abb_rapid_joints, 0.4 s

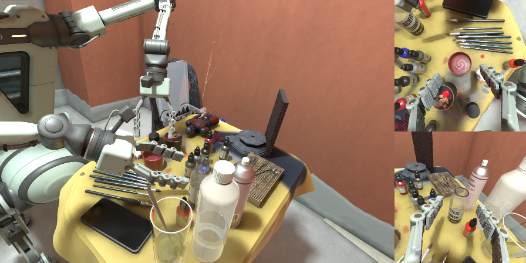R joints 88 26 -100 93 -144 21 -123, 693 126 132, 59 70 -39, 76 -64 0, 73. L joints -42 120 35 122 101 -45 5, 512 211 97, 30 -30 -91, -71 -71 0, 83. Torso joints 231. Camera 933 -146 461, -50 68 -53, 76 64 10
T_ROB_R: MoveAbsJ [87.6,25.6,-99.6,92.8,-144.3,21.0,-123.3], vmax, fine, tool0;
T_ROB_R: g_MoveTo 73.2;
T_ROB_L: MoveAbsJ [-42.1,119.7,35.2,122.4,101.2,-44.8,5.1], vmax, fine, tool0;
T_ROB_L: g_MoveTo 82.8;
Set_torso [230.9];

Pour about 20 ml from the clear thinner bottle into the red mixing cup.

T_ROB_R: MoveAbsJ [92.6,31.6,-100.4,101.1,-140.4,22.8,-123.7], vmax, fine, tool0;
T_ROB_L: MoveAbsJ [-33.1,114.8,36.3,123.5,107.2,-54.3,1.4], vmax, fine, tool0;
